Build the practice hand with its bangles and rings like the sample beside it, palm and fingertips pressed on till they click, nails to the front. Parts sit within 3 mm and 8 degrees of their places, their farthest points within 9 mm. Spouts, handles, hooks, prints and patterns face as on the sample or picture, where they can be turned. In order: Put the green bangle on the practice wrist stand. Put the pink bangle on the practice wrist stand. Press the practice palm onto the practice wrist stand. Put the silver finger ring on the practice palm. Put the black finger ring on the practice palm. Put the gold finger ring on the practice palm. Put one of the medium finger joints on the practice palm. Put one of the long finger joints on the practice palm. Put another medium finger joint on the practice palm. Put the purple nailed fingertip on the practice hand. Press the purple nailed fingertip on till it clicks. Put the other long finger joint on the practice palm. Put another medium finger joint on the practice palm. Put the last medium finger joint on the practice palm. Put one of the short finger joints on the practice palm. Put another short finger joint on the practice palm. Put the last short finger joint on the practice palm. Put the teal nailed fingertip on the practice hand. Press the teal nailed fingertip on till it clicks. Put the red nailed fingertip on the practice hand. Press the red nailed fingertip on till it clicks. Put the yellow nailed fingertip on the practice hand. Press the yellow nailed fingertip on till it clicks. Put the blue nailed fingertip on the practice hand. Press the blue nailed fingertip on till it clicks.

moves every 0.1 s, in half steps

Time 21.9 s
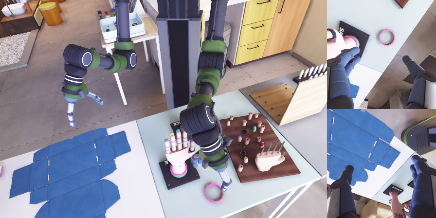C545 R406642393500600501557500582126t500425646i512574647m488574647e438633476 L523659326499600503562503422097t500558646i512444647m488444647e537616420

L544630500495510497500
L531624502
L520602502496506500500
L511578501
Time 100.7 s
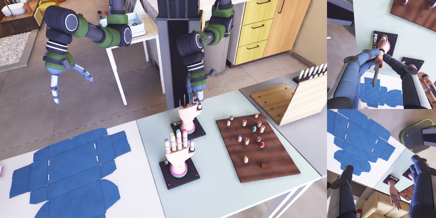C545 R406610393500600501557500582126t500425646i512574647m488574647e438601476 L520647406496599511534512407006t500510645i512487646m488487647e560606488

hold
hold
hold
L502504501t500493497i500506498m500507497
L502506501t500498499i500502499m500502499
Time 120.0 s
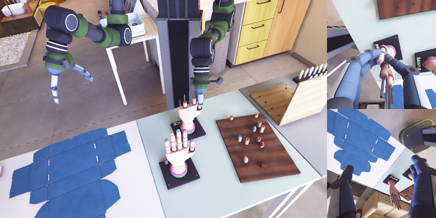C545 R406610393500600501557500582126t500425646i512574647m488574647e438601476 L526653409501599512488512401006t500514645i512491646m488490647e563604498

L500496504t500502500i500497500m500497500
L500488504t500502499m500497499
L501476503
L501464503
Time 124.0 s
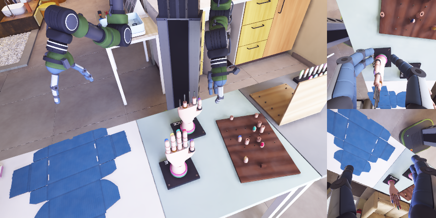C545 R406610393500600501557500582126t500425646i512574647m488574647e438601476 L544647407499600505515506401035t500527646i512475646m488475647e561603505

L590534475503448499500
L589534477503448499500
L587536480503450499500
L587538480503450499500
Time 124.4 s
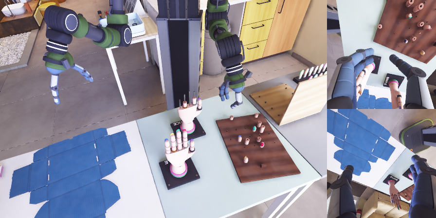C545 R406610393500600501557500582126t500425646i512574647m488574647e438601476 L558653403497600507543508410035t500527646i512475646m488475647e556604502

L586540477502450501500
L586540477502450501500
L584542476502450501500
L583542478503450499500
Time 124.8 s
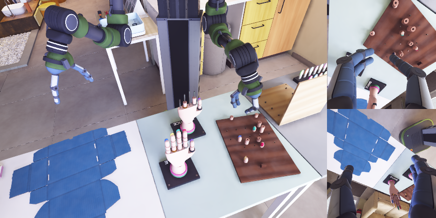C545 R406610393500600501557500582126t500425646i512574647m488574647e438601476 L570659400494600507563509423035t500527646i512475646m488475647e553605496

L583544478503450499500
L582546480502450501500
L582548480502448501500
L580550481502450501500
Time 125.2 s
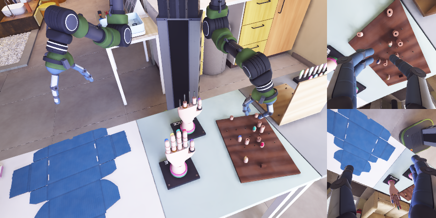C545 R406610393500600501557500582126t500425646i512574647m488574647e438601476 L585668396490599506584511447035t500527646i512475646m488475647e553606486

L578552480502452501500
L569552484500462500500
L554548487500472500500
L535538495
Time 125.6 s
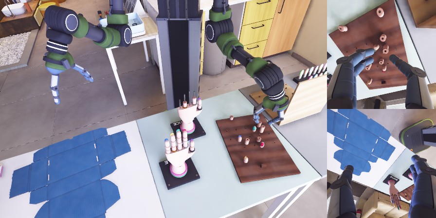C545 R406610392500600501557500582126t500425646i512574647m488574647e438601476 L595676393488599505593513466035t500527646i512475646m488475647e555606477

L517522498
hold
L502502501
hold
hold
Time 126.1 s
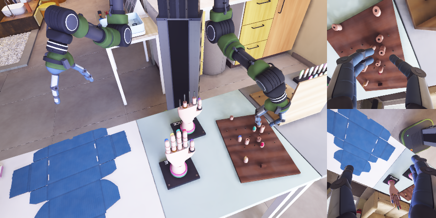C545 R406610393500600501557500582126t500425646i512574647m488574647e438601476 L597678392489599504594512468035t500527646i512475646m488475647e556606475

L501508503500498500500t500496500i500504500m500505500
L501518503500496500500t500495500i500505500m500506500
L501530503500494500500t500495500m500506500
L499536502500494500500t500495500i500505500m500506499
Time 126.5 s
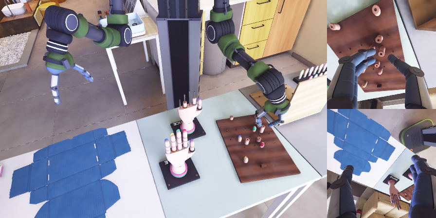C545 R406610393500600501557500582126t500425646i512574647m488574647e438601476 L597681392488599504594512469026t500522646i512479646m488480647e556606475

L499532502t500495500i500505500m500506499
L499526502t500495500i500505500m500506500
Lt500495500i500505500m500505500
Lt500495500i500505500m500505500
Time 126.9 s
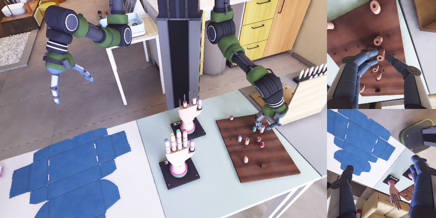C545 R406610393500600501557500582126t500425646i512574647m488574647e438601476 L597685392488599504595512471014t500516646i512485647m488486647e557606474

Lt500495500i500505500m500505500
Lt500499500i500505500m500505500
Lt500498499i500502499m500502499
L501498503t500494497i500504498m500504498
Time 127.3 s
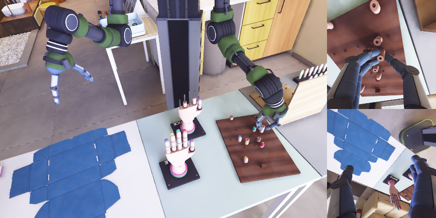C545 R406610393500600501557500582126t500425646i512574647m488574647e438601476 L597685392488599504595512471009t500515646i512488647m488489647e557606474

L501484503t500489495i500506497m500506497
L496464503t500489495i500507497m500507497
L482434504498504499500i500507497m500508497
L463412504498510499500
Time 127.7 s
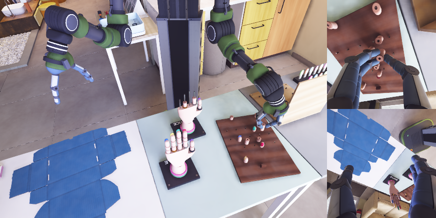C545 R406610392500600501557500582126t500425646i512574647m488574647e438601476 L597682392489599504595512471006t500512644i512488646m488489646e556606475

L438398509500518500500
L418396511500526500500m500507497
L403398514501532503500
L395402514501534503500
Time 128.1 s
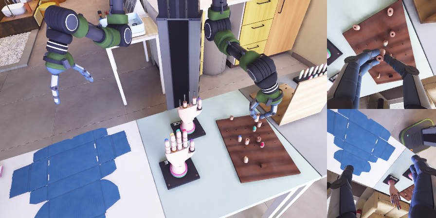C545 R406610393500600501557500582126t500425646i512574647m488574647e438601476 L587667393490599505591511461006t500512644i512488646m488490646e554606482

L390408516501534503500
L388412515500534500500
L384416515500534500500
L381418516502534501500
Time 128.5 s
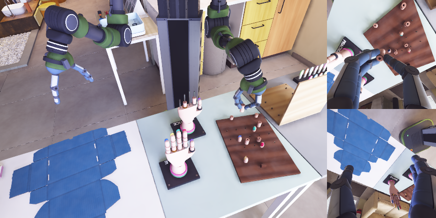C545 R406610393500600501557500582126t500425646i512574647m488574647e438601476 L567650396491599507581511443006t500512644i512488646m488490646e554606488

L378420516501534503500
L378422516501534503500
L377424515501534503500
L375428514501536503500
